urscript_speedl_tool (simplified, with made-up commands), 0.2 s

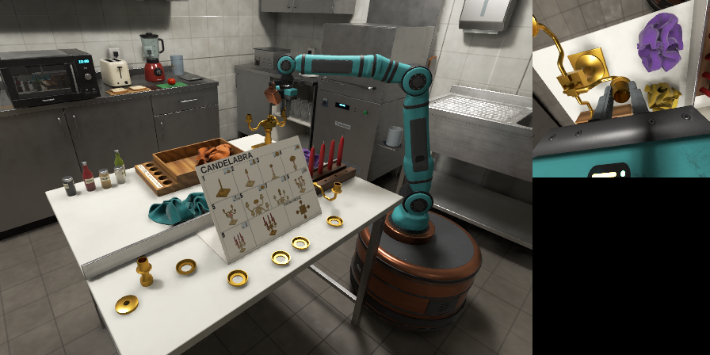R 99 432 1467, 1 100 1, 63 0 -78, 28. Base. Camera 663, 1 47 88, 100 -2 0

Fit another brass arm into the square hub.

speedl(in_tool([0.007, -0.004, 0.007, 0.00, -0.02, 0.00]), a=5)
rq_move(214)
set_base([0.000, 0.000, 0.00])
